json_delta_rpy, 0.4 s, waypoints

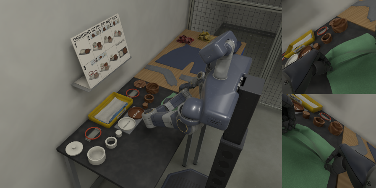R 313 -393 18, 1 14 -99, 100 -3 1, 0, tips 15 34 124, 17 49 124, 7 45 62, -10 43 56, -22 42 51. L 335 -205 32, -3 -14 -99, -100 2 3, 0, tips 15 -46 125, 16 -66 126, 6 -43 73, -10 -40 65, -21 -39 59. Base. Camera -92 982 1170, 38 -68 -63, -87 -49 1

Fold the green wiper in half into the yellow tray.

{"right": {"position": {"x": 0.4, "y": 0.0, "z": 0.2}, "rotation": {"roll": 0.1, "pitch": 0.1, "yaw": 0.1}, "thumb": {"thumb_x": 1.1, "thumb_y": 10.2, "thumb_z": -3.2}, "index": {"index_x": 1.0, "index_y": -6.7, "index_z": -2.3}, "middle": {"middle_x": -0.1, "middle_y": -0.8, "middle_z": 0.6}, "ring": {"ring_x": -0.5, "ring_y": -0.4, "ring_z": 0.1}, "little": {"little_x": 0.7, "little_y": -0.8, "little_z": 0.7}}, "left": {"position": {"x": 0.2, "y": -0.3, "z": -0.4}, "thumb": {"thumb_x": -0.8, "thumb_y": 3.1, "thumb_z": -0.8}, "index": {"index_x": 0.7, "index_y": 9.9, "index_z": 0.0}, "middle": {"middle_x": 0.0, "middle_y": 0.2, "middle_z": 1.1}, "ring": {"ring_x": -0.1, "ring_y": 0.1, "ring_z": 0.3}, "little": {"little_x": 0.3, "little_y": -0.1, "little_z": 0.5}}}
